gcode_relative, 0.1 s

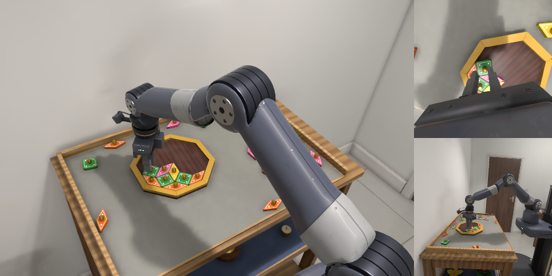R 651 139 59, 0 0 -100, 77 -63 0, 24. Base. Camera -41 414 831, 61 -41 -67, -53 -85 4

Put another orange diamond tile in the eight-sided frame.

G91 G1 X-8.6 Y17.8 Z1.8 A0.0 B0.0 C2.6 S24.5
